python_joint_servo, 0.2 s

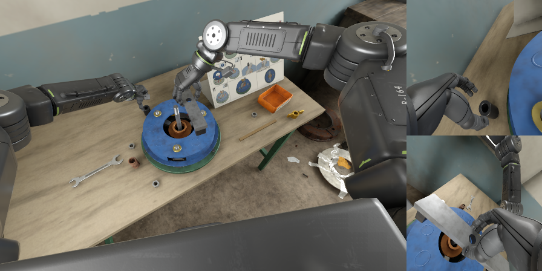R joints 91 29 -100 84 124 -58 -59, 518 -28 1037, 0 0 -100, -20 98 0, 32, tips 13 17 105, 20 62 106, 6 62 106, -8 34 48, -18 34 43. L joints 83 26 -116 65 61 -31 56, 668 156 893, 1 0 -100, -99 16 -1, 50, tips 13 -8 105, 20 -71 105, 5 -71 105, -9 -34 55, -18 -33 50. Torso joints 803. Base. Camera 125 -11 1458, 52 -8 -85, -16 -99 0
right.servo_j([1.594, 0.513, -1.752, 1.461, 2.160, -1.006, -1.037])
right.gripper.move(0.032)
right.move_thumb(0.013, 0.017, 0.105)
right.move_index(0.020, 0.062, 0.106)
right.move_middle(0.006, 0.062, 0.106)
right.move_ring(-0.008, 0.034, 0.048)
right.move_little(-0.018, 0.034, 0.043)
left.servo_j([1.442, 0.457, -2.033, 1.142, 1.067, -0.549, 0.969])
left.gripper.move(0.050)
left.move_thumb(0.013, -0.008, 0.105)
left.move_index(0.020, -0.071, 0.105)
left.move_middle(0.005, -0.071, 0.105)
left.move_ring(-0.009, -0.034, 0.055)
left.move_little(-0.018, -0.033, 0.050)
torso.move(0.803)
base.move(0.000, 0.000, 0.000)

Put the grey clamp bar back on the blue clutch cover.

right.servo_j([1.574, 0.369, -1.723, 1.324, 2.204, -1.087, -1.153])
right.gripper.move(0.017)
right.move_thumb(0.017, 0.052, 0.091)
right.move_index(0.018, 0.042, 0.100)
right.move_middle(0.005, 0.046, 0.100)
right.move_ring(-0.008, 0.035, 0.047)
right.move_little(-0.018, 0.035, 0.042)
left.servo_j([1.443, 0.460, -2.033, 1.148, 1.060, -0.550, 0.976])
left.move_index(0.020, -0.070, 0.105)
left.move_middle(0.005, -0.070, 0.105)
